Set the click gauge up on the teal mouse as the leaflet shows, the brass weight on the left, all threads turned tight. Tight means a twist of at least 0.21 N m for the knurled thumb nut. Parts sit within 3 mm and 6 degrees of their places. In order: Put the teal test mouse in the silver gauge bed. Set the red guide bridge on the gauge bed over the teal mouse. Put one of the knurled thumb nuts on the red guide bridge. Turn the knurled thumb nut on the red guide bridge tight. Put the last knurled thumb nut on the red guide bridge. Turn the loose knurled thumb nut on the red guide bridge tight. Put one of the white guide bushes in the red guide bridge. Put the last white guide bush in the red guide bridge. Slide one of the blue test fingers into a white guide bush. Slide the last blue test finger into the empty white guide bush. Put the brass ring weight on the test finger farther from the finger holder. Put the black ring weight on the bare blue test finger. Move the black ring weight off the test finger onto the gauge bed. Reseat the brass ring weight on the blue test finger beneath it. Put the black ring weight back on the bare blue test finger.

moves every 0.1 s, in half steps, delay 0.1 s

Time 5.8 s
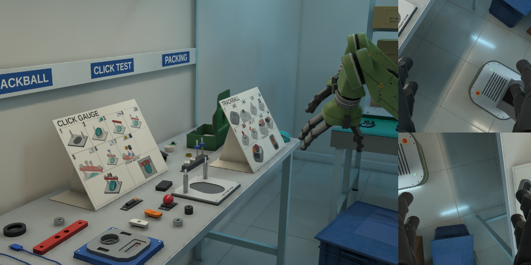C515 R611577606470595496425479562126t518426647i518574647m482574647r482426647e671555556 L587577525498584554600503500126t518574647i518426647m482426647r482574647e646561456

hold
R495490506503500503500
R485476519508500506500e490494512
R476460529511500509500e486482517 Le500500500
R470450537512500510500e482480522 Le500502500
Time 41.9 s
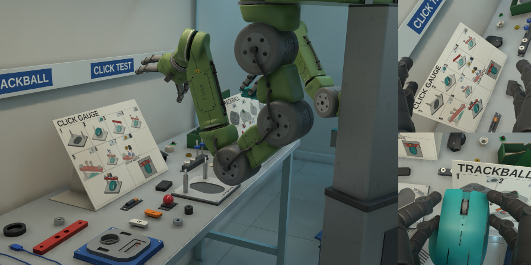C515 R541558639446581521533497594057t518463646i518536647m482539647r482462647e602558575 L471543569462546580582557506126t518574647i518426647m482426647r482574647e523583499

R414494432500496500500e464502481
R415498430
R419506428
R432528426
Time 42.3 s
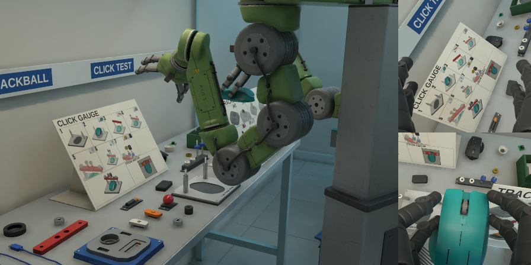C515 R524558626446582520532497595057t518463646i518536647m482539647r482462647e596559572 L471543569462546580582557506126t518574647i518426647m482426647r482574647e523583499

R447550426
R466570431
R481582435
R490590437
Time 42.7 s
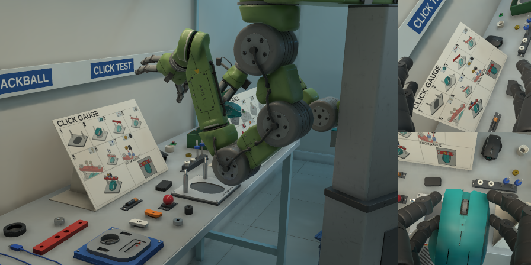C515 R513570611446582521532497595057t518463646i518536647m482539647r482462647e595566563 L471543569462546580582557506126t518574647i518426647m482426647r482574647e523583500

R494590438
R494592438
R494592438
R493590440
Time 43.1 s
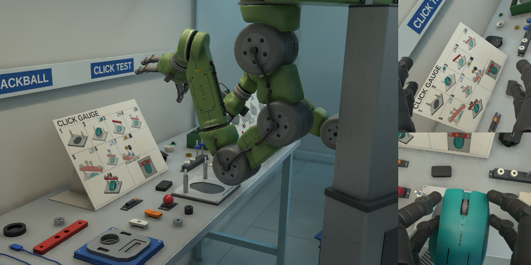C515 R511593596446581520532497595057t518463646i518536647m482539647r482462647e605578551 L471543569462546580582557506126t518574647i518426647m482426647r482574647e523583500

R493590440
R493590442
R495588449
R498574467
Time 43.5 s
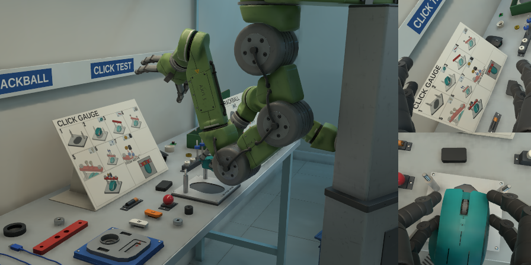C515 R509610585446581520532497595057t518463646i518536647m482539647r482462647e611583547 L471543569462546580582557506126t518574647i518426647m482426647r482574647e523583500

R501554486
R503526497
hold
R503498500
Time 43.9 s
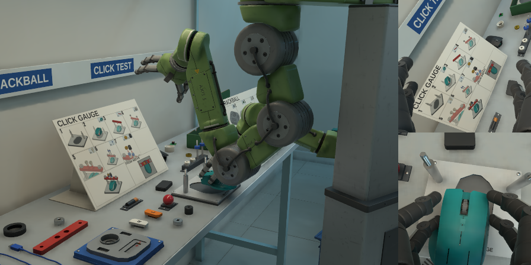C515 R509620582446581520531497595057t518463646i518536647m482539647r482462647e614585545 L471543569462546580582557506126t518574647i518426647m482426647r482574647e523583500

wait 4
R504498498
hold
hold
hold
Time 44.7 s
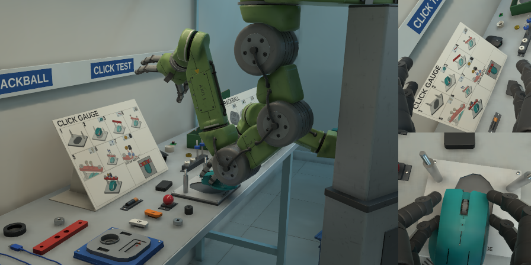C515 R509620582446581520531498595057t518463646i518536647m482539647r482462647e615585545 L471543569462546580582557506126t518574647i518426647m482426647r482574647e523583500

R488504511
R474510522
R466514529502500501500
R465514530
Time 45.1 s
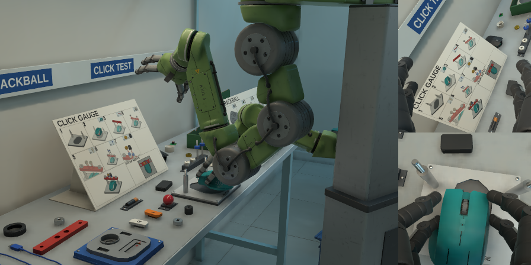C515 R504622586445581520531497595057t518463646i518536647m482539647r482462647e609586547 L471543569462546580582557506126t518574647i518426647m482426647r482574647e523583500

R473514524502502501500
R483512514
R492512506
R499512502
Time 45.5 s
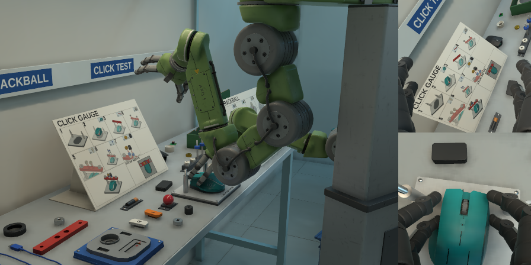C515 R499625590445581521532497595057t518463646i518536647m482539647r482462647e605586549 L471543569462546580582557506126t518574647i518426647m482426647r482574647e523583500

R503512500
R501510498
hold
hold
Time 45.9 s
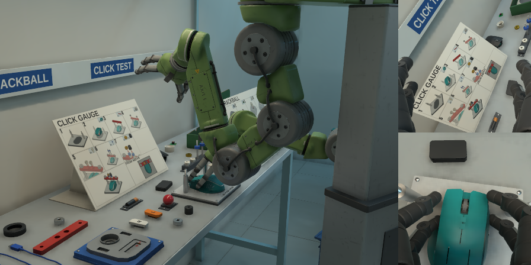C515 R499627591445581521532497595057t518463646i518536647m482539647r482462647e605586549 L471543569462545580582557506126t518574647i518426647m482426647r482574647e523583500

R500506500
R497506500
R500506497
R501506496
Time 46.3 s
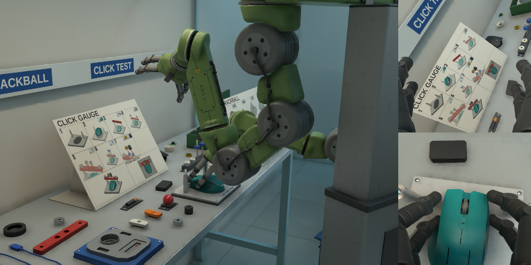C515 R499627591445581521532497595057t518463646i518536647m482539647r482462646e604586549 L471543569462545580582557506126t518574647i518426647m482426647r482574647e523583500

R503506497r500539488
R504506498
R504506501
R503506503
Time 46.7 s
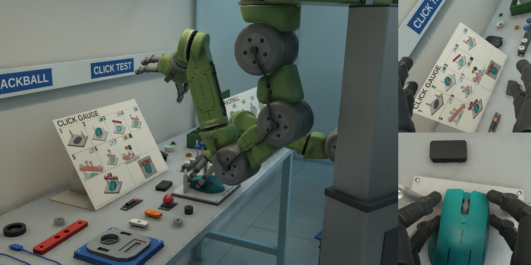C515 R499628591445581521532497595057t518463646i518536647m482539647r482462646e605586549 L471543569462546580582557506126t518574647i518426647m482426647r482574647e523583500

R500504500
R498502499
hold
R501502498
hold
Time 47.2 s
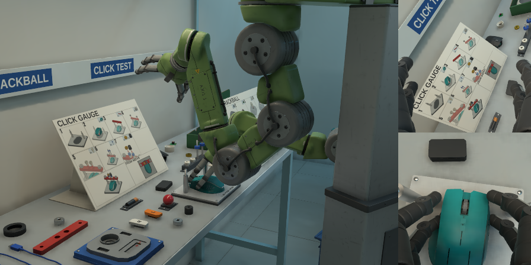C515 R499628591445581521532497595057t518463646i518536647m482539647r482462646e605586549 L471543569462545580582557506126t518574647i518426647m482426647r482574647e523583500

hold
hold
R500500497t500497500i500504500m500462489r500536489
R499500494t500492500i500509500m500467491r500531492
Rt500492500m500468492r500530492
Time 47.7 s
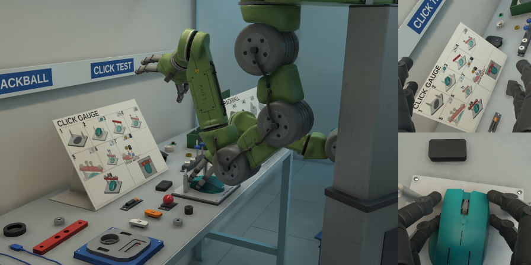C515 R499628591445581521532497595058t518463646i518537647m482539647r482462646e605586549 L471543569462545580582557506126t518574647i518426647m482426647r482574647e523583500

Rm500469492r500528493
R500500497m500470492r500527493
Rm500471493r500526494
Rm500472493r500524494
Ri500501500m500473494r500522495
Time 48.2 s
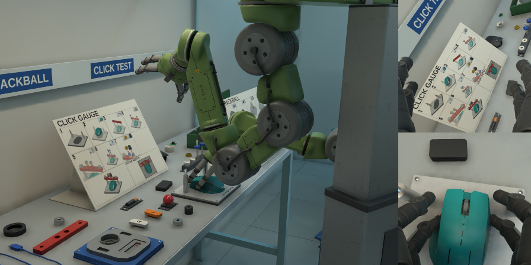C515 R499628590445581521532497595074t518455646i518545647m482540646r482462646e605586549 L471543569462546580582557506126t518574647i518426647m482426647r482574647e523583500

Rm500474494r500521495
Rm500475494r500519496
Rm500476495r500518497
Rr500517497
Rm500477496r500515498
Rm500478496r500514498
Rm500479496r500512498
Rm500480497r500511499
Rm500481497r500510499
Rm500483497r500509499
Rr500507499
Rm500485498r500506500
Rm500486498r500505500
Rm500487498r500504500
Rm500488499r500503500
Rm500489499r500502500
Rm500490499r500501500
Rm500491499r500500501
Rm500492499r500499500
Rm500493500r500498500
Rm500494500r500498500
Rm500495500r500497500
Rm500496500r500497500
Rm500496500r500497500
Rm500497500
Rm500498500
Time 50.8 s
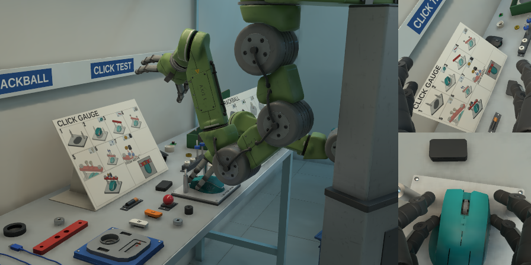C515 R499628590445581522532497595074t518455646i518545647m482541647r482455647e605586549 L471543569462546580582557506126t518574647i518426647m482426647r482574647e523583500

Rm500498500
Rm500499500
Rm500499500
R501496498m500499500 L500502500t500497500i500503500m500503500r500497500
R511478496m500500501 L490512510497502497500t500492500i500509500m500509500r500491500
R519456495 L475526524495504496500t500488500i500512500m500512500r500488500
R528428500502504501500m500502500e511502496 L460540539491506495500t500489500i500511500m500511500r500489500e491500508
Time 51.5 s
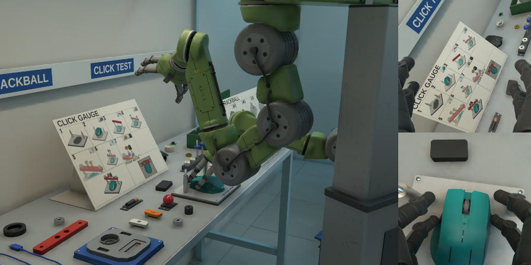C515 R500626590445581521532497595074t518455646i518545647m482543647r482455647e605586549 L470544570463547580582557505125t518571647i518430647m482430647r482570647e522583500

R534410509502506501500m500502500 L448554551487506494500t500492500i500511500m500511500r500489500
R527402530499510502500m500502499 L441562555484506494500t500494500i500511500m500511500r500489500
R518404548499512502500 L439564556482508493500t500495500i500511500m500511500r500489500
R513404560500514500500m500501500 L432568545479510491500t500495500i500511500m500511500r500489500
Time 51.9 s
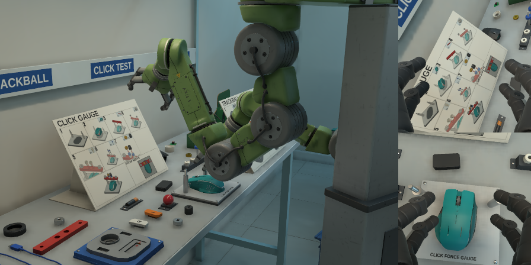C515 R506606594445580524538497593074t518455646i518545647m482544647r482455647e605583550 L458557582470557576585553495095t518557647i518446647m482446647r482554647e514581506

R513406560500514500500m500501500 L430570525475510490500t500493500i500511500m500511500r500489500
R513406560502514501500 L432568491472510490500t500492500i500511500m500511500r500489500
R514406558502516501500 L439562458470508489500t500491500i500512500m500512500r500488500
R516406557500516503500e458464538 L451552431472508490500t500491500i500512500m500512500r500488500
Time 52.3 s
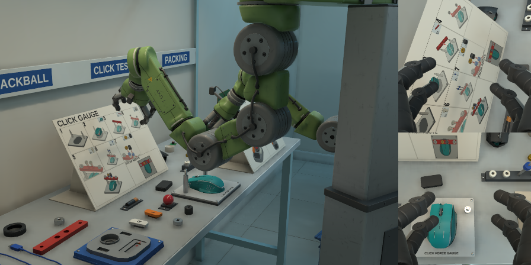C515 R508586608447579530547498588074t518455646i518545647m482545647r482455647e598575556 L443573584481573566588543479074t518549647i518459647m482459647r482541647e503576511

R514406558500516503500 L459544417474506491500t500491500i500506500m500506500r500494500
R516408562502518501500 L461540411474506491500t500492500i500505500m500505500r500495500
R524416566502520501500 L463538410474504491500t500489500i500504500m500504500r500496500
R538432573500520503500 L464538411474504494500t500497500i500507499m500507499r500493499
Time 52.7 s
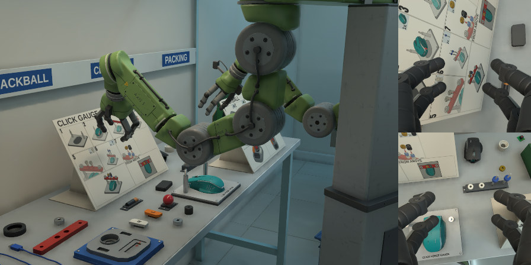C515 R511569619450579536556498583074t518455646i518545647m482545647r482455647e591568563 L434582569489584553589532468057t518539647i518467647m482467647r482533647e499573508

R555450578502520504500 L466540410474504494500t500489498i500520495m500520495r500480495
R566470580503520503500 L466538410474502494500t500496500i500500499m500500499r500500499
R573486581503520503500 L466536410474502494500i500496501m500496501r500504501
R576496581503518503500e519504531 L466538410475502495500i500490502m500490502r500510502e484490494
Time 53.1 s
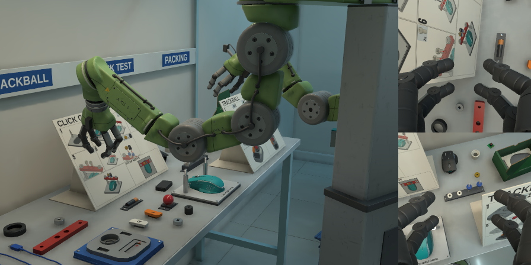C515 R521557636454577543568499573074t518455646i518545647m482545647r482455647e591562570 L426592549495593536589521460033t518529646i518480644m482480644r482520644e494570504

R577500579502518501500e520506532 L466540410477500497500e481482485
R579500578502518501500e521502531 L466540410477500497500e481484485
R583500576503516503500e527498527 L466540410476500498500
R588504567502516501500e529506524 L466542410478500498500e485506493
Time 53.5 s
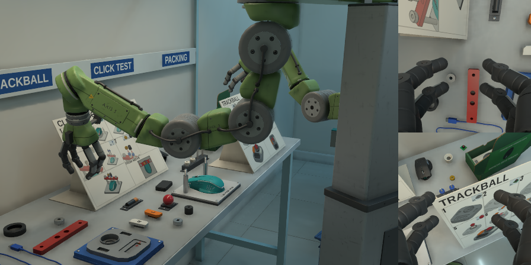C515 R537557654459576550577500564074t518455646i518545647m482545647r482455647e596562577 L418601529499598520590510457044t518530647i518470646m482470646r482530646e489566500

R594506559502516501500 L464540411480500499500
R600506548502516501500 L465544417482498500500
R604512537502516501500 L473550429484498500500
R605512529503514500500 L486550455489498501500
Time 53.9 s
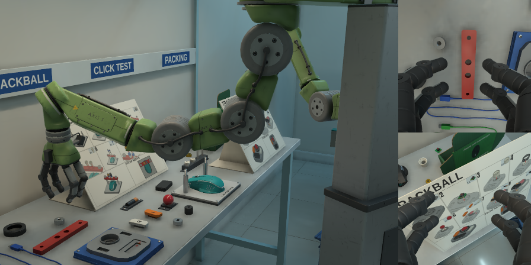C515 R557558667464576555584500555074t518455646i518545647m482545647r482455647e603563581 L410611509501600505590501456044t518530647i518470646m482470646r482530646e484567496

R602514524503512500500 L494544482
R583512519502508501500 L500524497497500503500
R558508514502506501500 L502506501
R531504507
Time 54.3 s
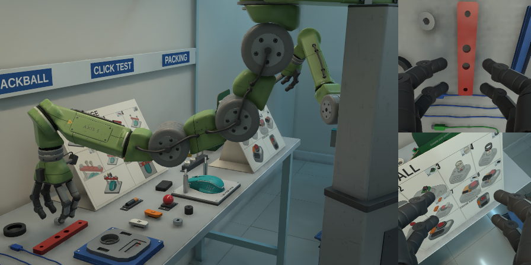C515 R578561673468574559588500548074t518455646i518545647m482545647r482455647e611565580 L408620503501600500590499457044t518530647i518470646m482470646r482530646e483570495

R510500500
hold
hold
hold
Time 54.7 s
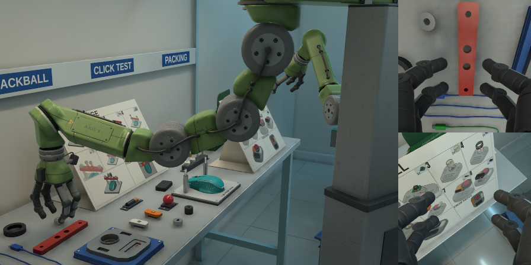C515 R581562674469574559589500546074t518455646i518545647m482545647r482455647e613566580 L408620503501600500590499457044t518530647i518470646m482470646r482530646e483570495

hold
R504500501 L504496501
L506496502
hold
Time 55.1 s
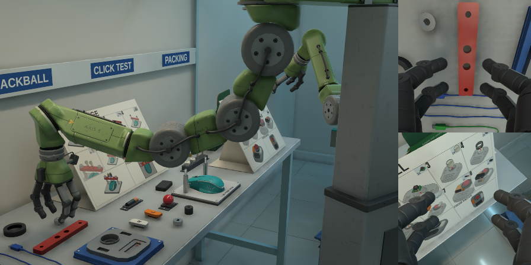C515 R581562674469574559589500546074t518455646i518545647m482545647r482455647e612566580 L408620503501600500590499457044t518530647i518470646m482470646r482530646e483570495

hold
hold
L506520499
L507540501
L510554500499498502500
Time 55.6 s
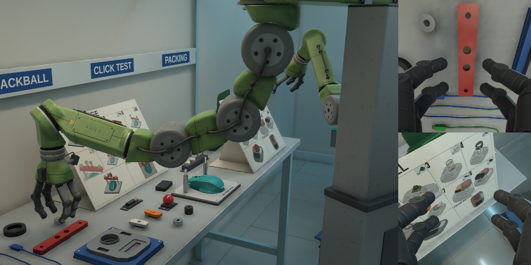C515 R581562674469574559589500546074t518455646i518545647m482545647r482455647e612566580 L408621504501600500590499457044t518530647i518470646m482470646r482530646e484571495

L507554501
L506546499
L503530500
L503516500
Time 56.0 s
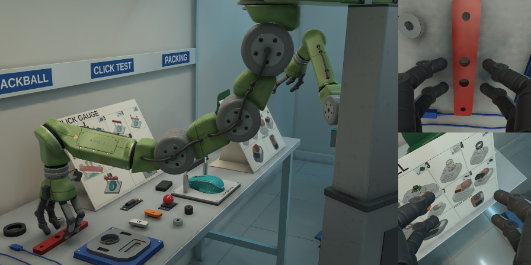C515 R581562674469574559589500546074t518455646i518545647m482545647r482455647e612566580 L409633504500600500590499457044t518530647i518470646m482470646r482530646e486575496

L503504500
hold
Lt500496499i500502500m500502500r500498500
R501500498 Lt500494499i500508500m500508500r500492500
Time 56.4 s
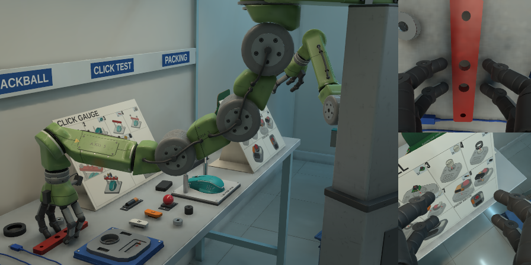C515 R582562674469574559589500546074t518455646i518545647m482545647r482455647e612566580 L409635504500600500591500457043t518529647i518470646m482470646r482530646e486575496

Li500510500m500510500r500490500
Lt500496500i500506500m500504500r500495500
Lt500496500i500505500m500504500r500495500
Li500504500m500499500r500496500
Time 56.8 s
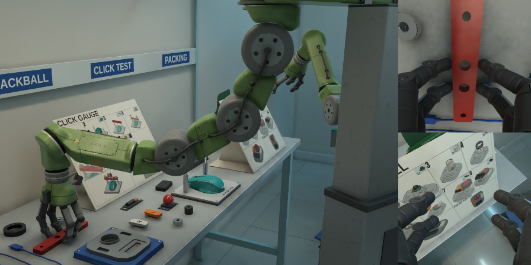C515 R581562674469574559589500546074t518455646i518545647m482545647r482455647e612566580 L409635504500600500591500458031t518523646i518476646m482477646r482523647e486575496

Lt500499500i500503499m500503499r500497499
Lt500494498i500511497m500511497r500490497
Lt500489496i500519493m500519493r500483493
Lt500487496i500521493m500521493r500481493
Lt500488496i500519493m500519493
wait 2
L503476500
L509454505
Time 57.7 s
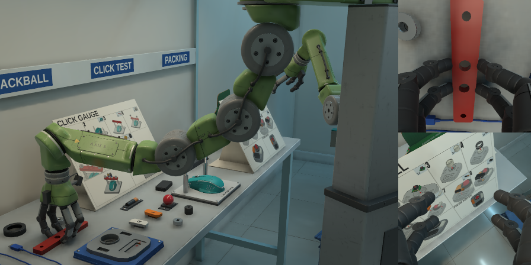C515 R581562674469574559589500546074t518455646i518545647m482545647r482455647e612566580 L409635504500600500591500457027t518521646i518479646m482479646r482521646e486575496

L530442527
L557446550
L573456565500502500500
L581468574
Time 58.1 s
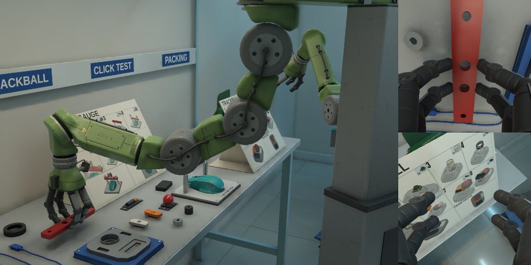C515 R581562674469574559589500546074t518455646i518545647m482545647r482455647e612566580 L417624511500600500590500457027t518521646i518479646m482479646r482521646e494576498

L583476576
L581478574
L581478574501502498500
L581476574e547496512
